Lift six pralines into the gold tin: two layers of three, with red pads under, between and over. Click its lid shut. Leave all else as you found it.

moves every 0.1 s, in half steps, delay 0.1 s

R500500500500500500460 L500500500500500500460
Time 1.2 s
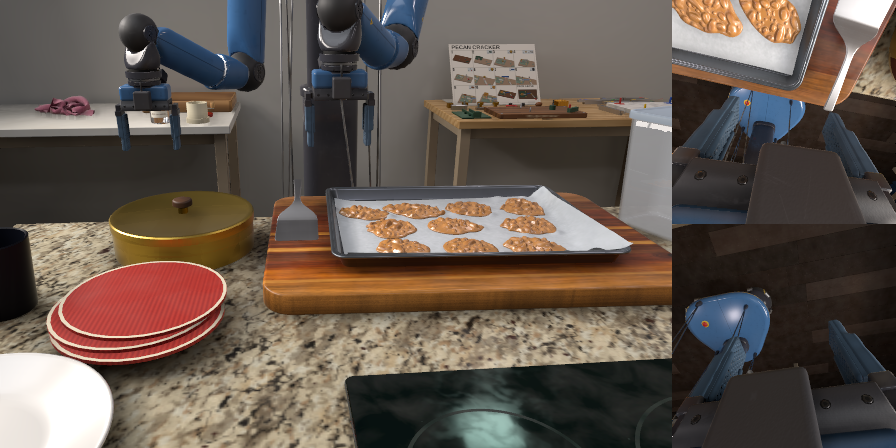C521 R403565541500600500401500488094e444531605 L503554504500600500401500488094e534514575

R501492489494494502460 L485500504500500500460
R502478468485486504460 L464502509500500500460
R506480459484474503500 L436506513
R505490465489460496460 L414508518500502500500
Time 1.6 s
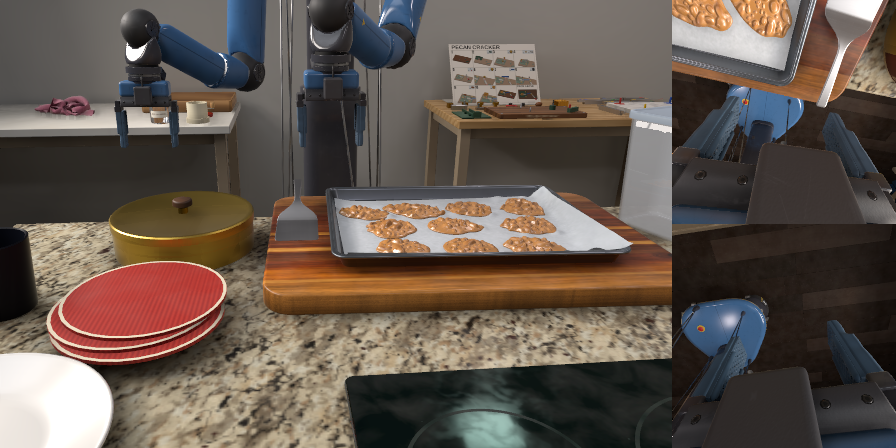C521 R403562536498600493402497481084e444531605 L498554505500600500401500488092e532514576

R505498468491452492473 L401510521500502500466
R504500471492448491500 L397510522
R507500471494448492500 L395510523498502501500
R507500471492450494500 L397510522
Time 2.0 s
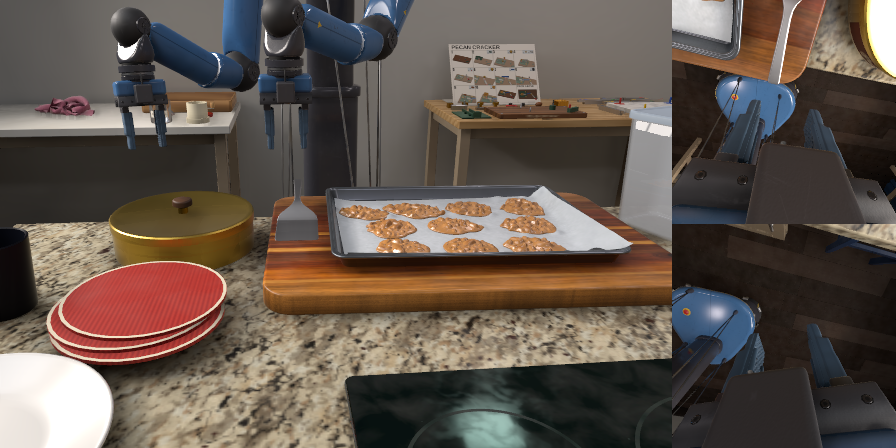C521 R405562529507599488416500446050e442530601 L476557510501600500401501489050e522510575

R507498471491450495500 L401510521
R509498472489450493500 L406508520501502502500
R507500471489450493500 L420506519
R506500472491450495500 L442504514
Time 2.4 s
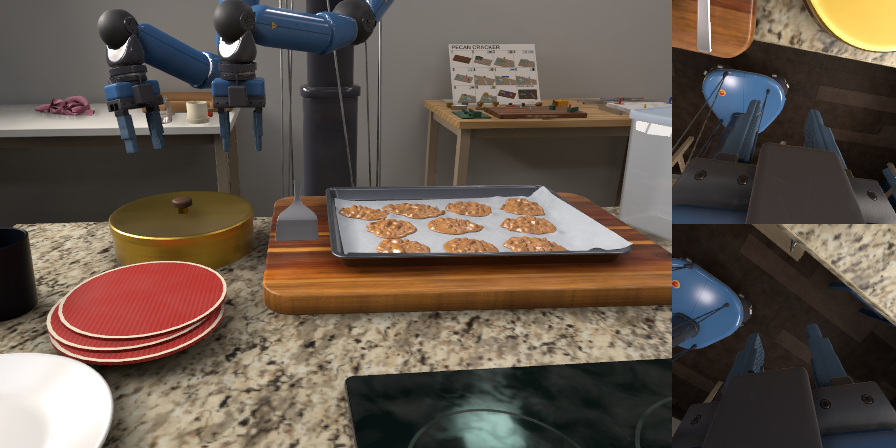C521 R406562523517597486442498418050e438529596 L455559515501600500400501491050e510501574

R507498471489448496500 L465502508
R509498472489448496500
R509498472489450496500
R507498474490450498500 L503500500
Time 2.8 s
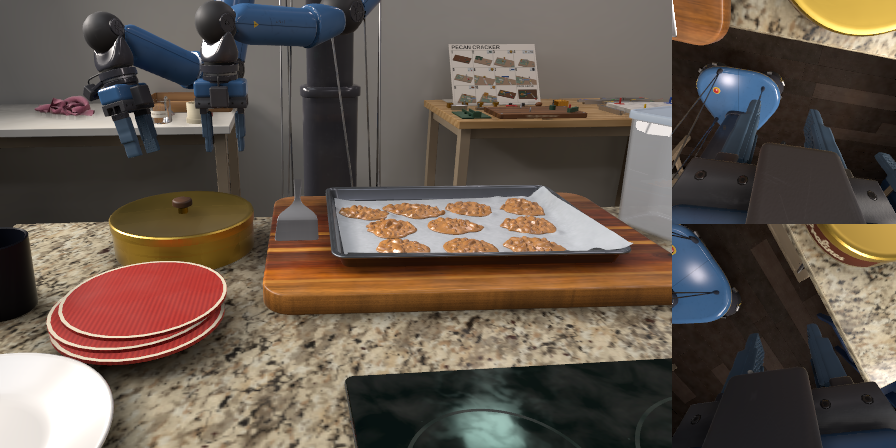C521 R408562516527595487483491402050e434527588 L448560516500600500400500491050e504496573

R505498478492456496500
R505498483493468498500
R501500489494480499500
R500500497
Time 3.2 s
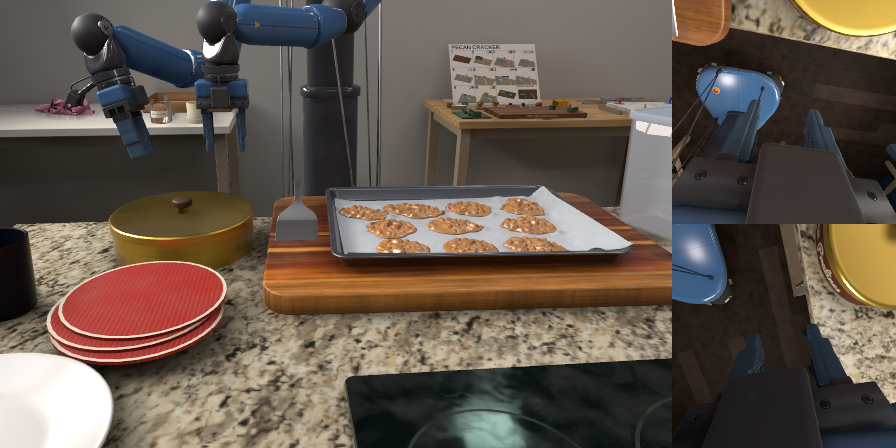C521 R409562512532594490509486401050e431525584 L448560516500600500400500491050e505496573

hold
hold
hold
B501500500
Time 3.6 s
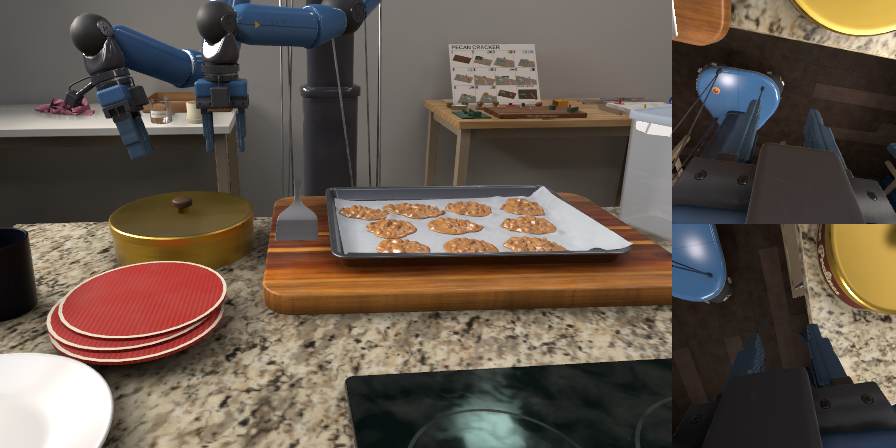C521 R409562512532594490510486401050e431525584 L448560516500600500400500491050e504496573

B505499500
B510498499
B515497499
B520496499
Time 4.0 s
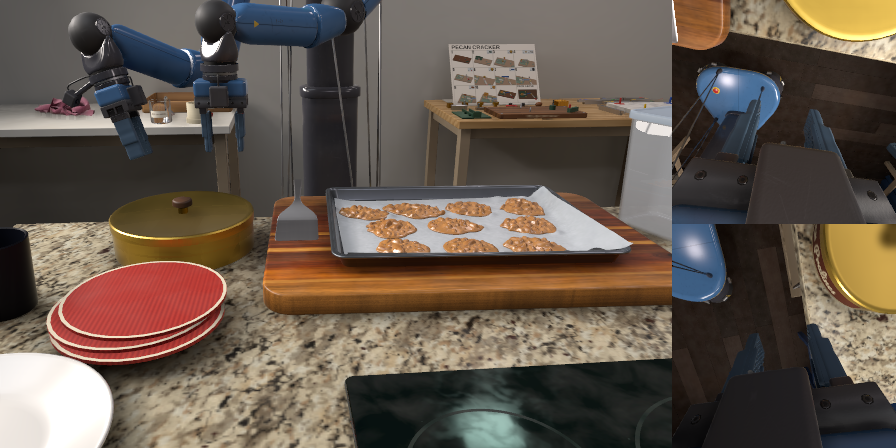C521 R408561510532594489509486401050e431525582 L448559514500600500400500491050e504496571

B524495498
B527494498
B530493498
B532493498
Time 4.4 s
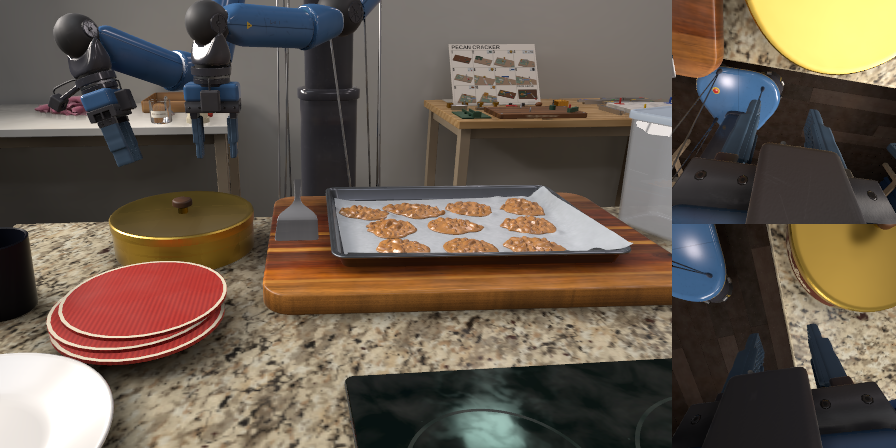C521 R407562498532594490509486401050e430525572 L446560502500600500400500491050e503496560

B534493497
B534493497
B534493498
B534493498
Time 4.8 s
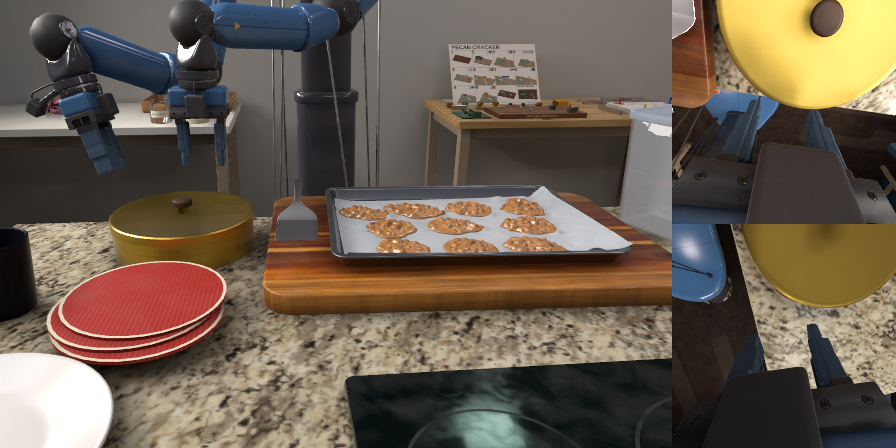C521 R404562484532594489508486401050e428525557 L444560488500600500400500492050e501496545

B533493498
B530493498
B527494498
B524495498
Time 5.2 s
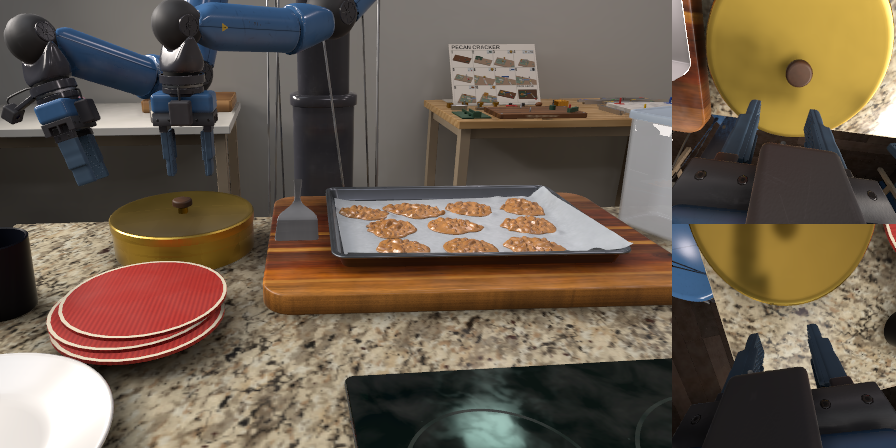C521 R402562469532594489507486401050e426525543 L441560473500600500400500493050e499496530

B520496499
B515497499
B510498499
B505499499
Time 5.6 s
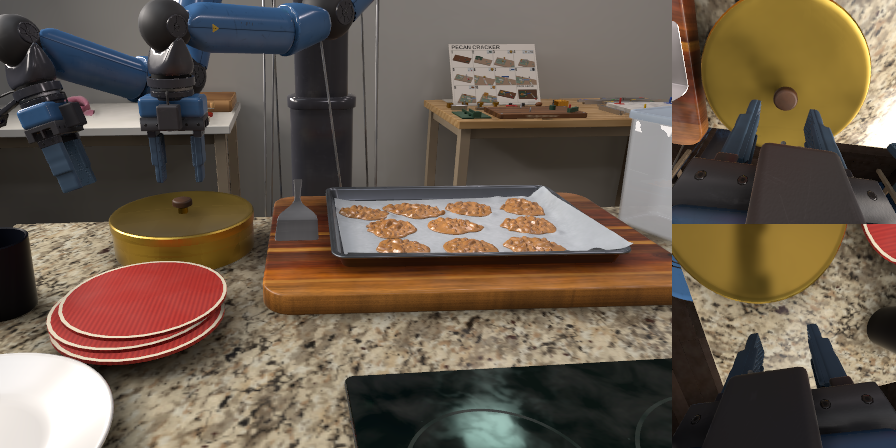C521 R400562461532594489507486401050e425525533 L440560465500600501400500493050e498496520

hold
hold
hold
hold
